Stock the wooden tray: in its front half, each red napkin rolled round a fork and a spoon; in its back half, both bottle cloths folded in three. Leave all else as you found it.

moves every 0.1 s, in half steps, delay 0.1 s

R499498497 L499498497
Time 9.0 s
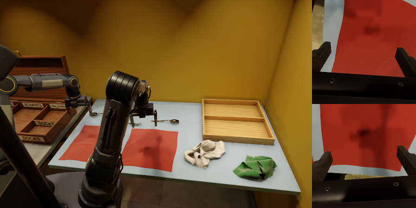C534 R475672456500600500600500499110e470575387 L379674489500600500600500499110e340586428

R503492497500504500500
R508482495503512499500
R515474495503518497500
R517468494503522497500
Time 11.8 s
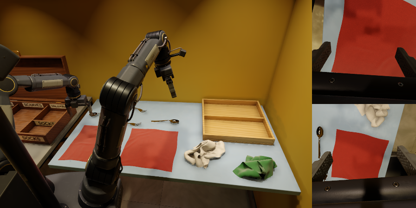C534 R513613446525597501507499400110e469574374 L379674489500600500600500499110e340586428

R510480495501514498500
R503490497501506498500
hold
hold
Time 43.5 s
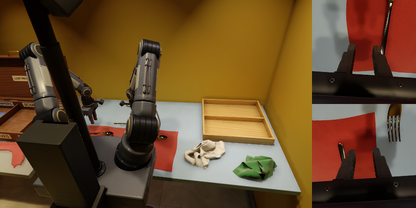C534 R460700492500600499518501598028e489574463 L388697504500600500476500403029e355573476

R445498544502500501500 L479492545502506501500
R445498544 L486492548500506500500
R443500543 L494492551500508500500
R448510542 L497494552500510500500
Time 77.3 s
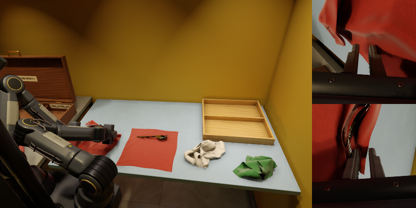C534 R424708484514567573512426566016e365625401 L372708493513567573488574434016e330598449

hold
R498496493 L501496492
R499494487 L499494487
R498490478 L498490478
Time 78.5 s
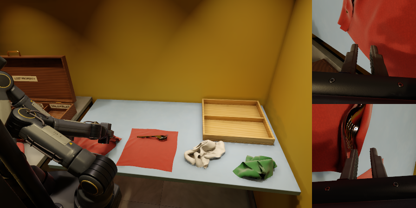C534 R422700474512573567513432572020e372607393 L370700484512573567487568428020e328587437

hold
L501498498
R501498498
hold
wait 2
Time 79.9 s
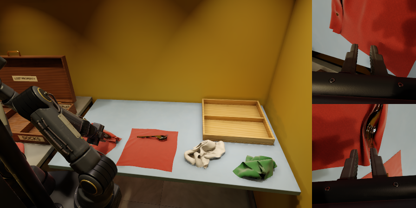C534 R414698463521583551532445577020e393585390 L366698482520584551468555423020e324581428

R477498466485516507500e570474524 L491498490485516507500
R478498468484514509500e554484520 L489498489485512507500
R478498468483514511503e551488519 L489494489484512509503
R477500466481512510500 L484496485483512511500
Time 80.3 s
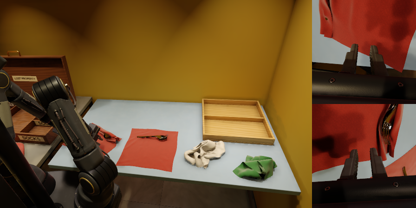C534 R407698455521591536546458579020e411578395 L363698479521591535455541421020e345576420

R477500466479510511500 L483500483481510512500
R477498466478508513500 L481500482480508514500
R477502466477506515500 L482502480479506516500
R480508469479502516500 L484506479477502515500
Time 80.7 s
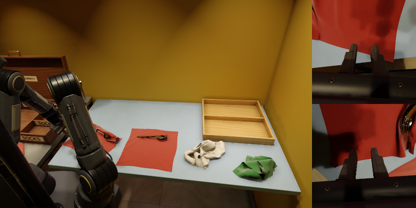C534 R403698449515596522553473580023e419577399 L360698476515596522447527420023e356578418

R481518471477500515500 L484518479477500517500
R484532475477500515500 L483532477477500515500e547532528
R487536478480500514500 L485538477481500512500e533530532
R491530484486500510500 L489530483486500510500e527526525
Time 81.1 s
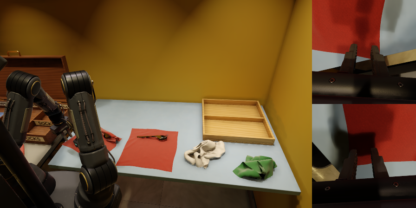C534 R399703443504600505555493583023e426579406 L356703472504600505444507417023e369583421

R495518490492500505500 L494516487492500505500e518516515
R498506495497500503500 L498506493497500503500e508508507
hold
hold
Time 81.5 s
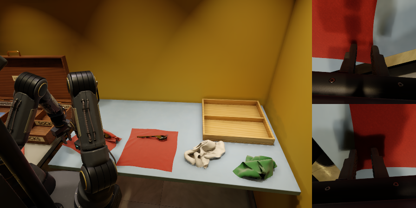C534 R398707441500600500556500583023e428582412 L355707470500600500444500417023e373587424

hold
R503498510500502500500
R505498521503502499500
R509496533503504497500
R511496545503504497500
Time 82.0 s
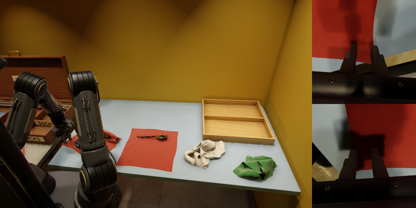C534 R398706444500600501556499583023e428582412 L355707470500600500444500417023e373587424

R513496550503504497500
R513494552505506498500
R513492552505506498500
R513494552505506498497
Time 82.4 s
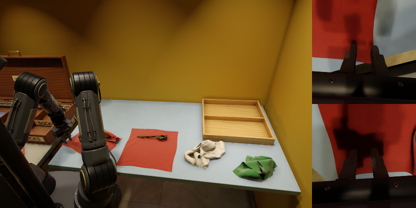C534 R401706454503600503559496580023e429584415 L355707470500600500444500417023e373587424

R513494552503506497500
R511494549503504497500
R507496537505502498500
R505496526504502500500
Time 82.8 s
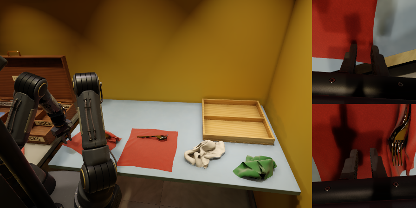C534 R404704467505600506562492578020e429587420 L355707470500600500444500417023e373587424

R504496512
hold
hold
hold
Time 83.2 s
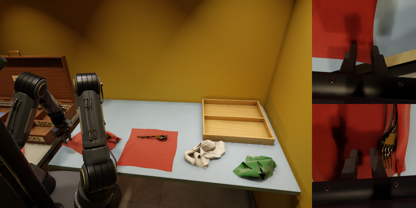C534 R405704470505600507563491577020e429588420 L355707470500600500444500417023e373587424

hold
R498498499
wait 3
R499504497
R499510497
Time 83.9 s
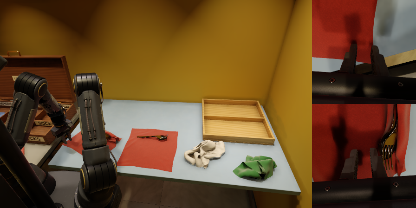C534 R405704470505600507563491577020e429588420 L355707470500600500444500417023e373587424

R501518498
R501522498
R501526498
R501524498
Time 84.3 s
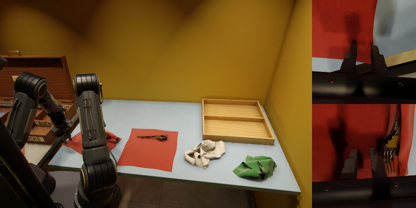C534 R404708470505600507563491577020e428590422 L355707470500600500444500417023e373587424

R501518498
R499512497500500500506
R499506497
hold
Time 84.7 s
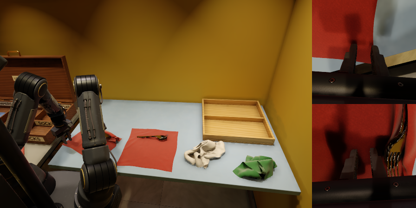C534 R404712470505600507563491577019e426592424 L355707470500600500444500417023e373587424

hold
R501502498501502498505
R502502501
R504504501500500500506
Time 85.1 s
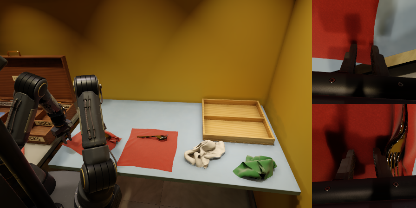C534 R404712470505600507563491577030e426592424 L355707470500600500444500417023e373587424

R505504504
R506504502500500500506
R505502504500500500500
R506504502498500499505
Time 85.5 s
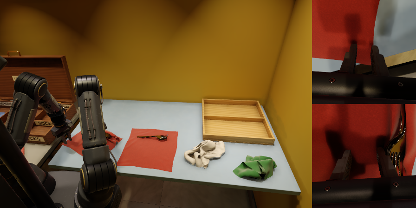C534 R405712471505600507563492577042e427592425 L355707470500600500444500417023e373587424

R506504502
R506502502500500500506
R505502504
R505502504500500500505
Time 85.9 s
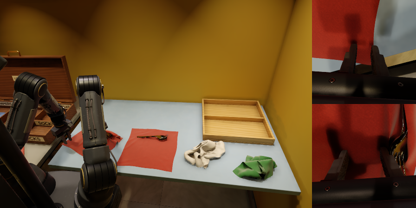C534 R406712472504600505563493577053e428593425 L355707470500600500444500417023e373587424

R505502504
R506502502500500500506
R506502502
R506502502
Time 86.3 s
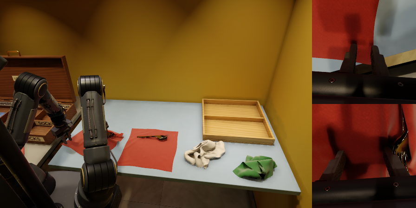C534 R407712473504600505564494577064e430593426 L355707470500600500444500417023e373587424

R505502504
R505502504
hold
hold
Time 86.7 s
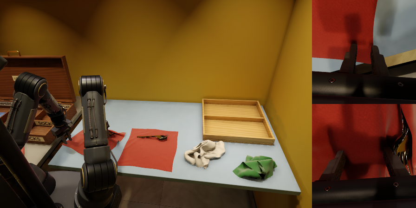C534 R408712474504600505564494577064e430593427 L355707470500600500444500417023e373587424

hold
R501492498500500500494
R500480496500500500490
R495466490500500500484
R490460481500498500474
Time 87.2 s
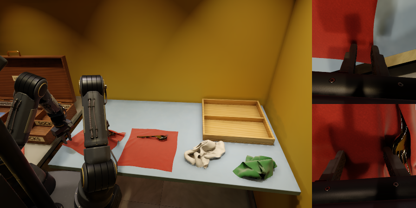C534 R408710474503600504564495577064e431593426 L355707470500600500444500417023e373587424

R489472466497496501500
R488490453497494503494
R490500447497494503500
R489500445497494501496
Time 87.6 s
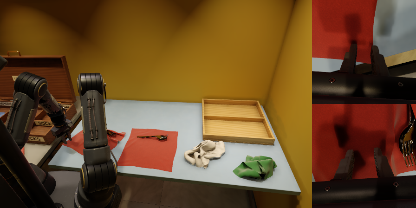C534 R405705466502600503561497579033e432587420 L355707470500600500444500417023e373587424

R489498445497494501500
R490498447497494501496
R490500447497494501500 L501502498
R488500446497494501500 L501508498
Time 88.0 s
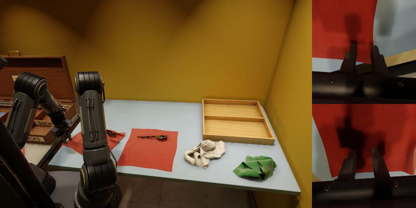C534 R403705454501600501558499582025e432584415 L355707470500600500444500417023e373587424

R486502446 L501514498
R482508451499498502497 L499516497
R482520463 L499518497
R485532473 L501518498
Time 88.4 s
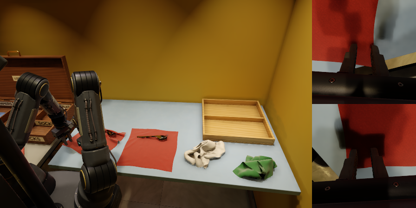C534 R400706444500600500556500583022e430582412 L355709470500600500444500417023e373588426

R490532486 L501514498
R496524494 L501508498
R499514497 L501504498
L501504498500500500497
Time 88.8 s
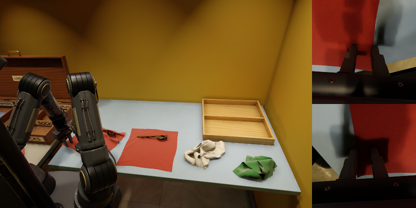C534 R397712441500600500555500583022e425585415 L355712470500600500444500417023e373589429

hold
hold
hold
hold
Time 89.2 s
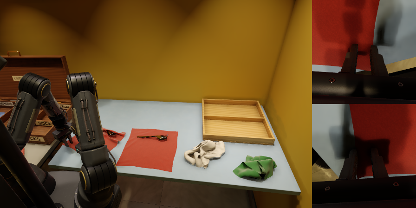C534 R397712441500600500555500583022e425585416 L355712470500600500444500417020e373590429

hold
R501502498500500500495 L499502497500500500497
hold
hold
hold
